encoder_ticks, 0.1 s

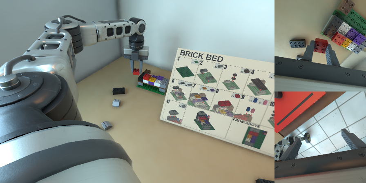R joints 91 1 82 87 89 98 92, 378 -530 184, 0 0 -100, 0 -100 0, 110. L joints 90 74 -95 68 92 -85 39, 431 555 108, -1 0 -100, 71 -70 0, 30. Torso joints 350. Base. Head 54 40. Camera 89 69 472, 44 62 -65, 81 -58 0
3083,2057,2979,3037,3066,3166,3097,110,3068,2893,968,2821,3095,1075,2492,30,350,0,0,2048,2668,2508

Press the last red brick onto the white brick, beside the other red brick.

3085,2057,2976,3036,3064,3168,3097,110,3078,2763,965,2651,3103,1064,2310,0,348,0,0,2048,2668,2508
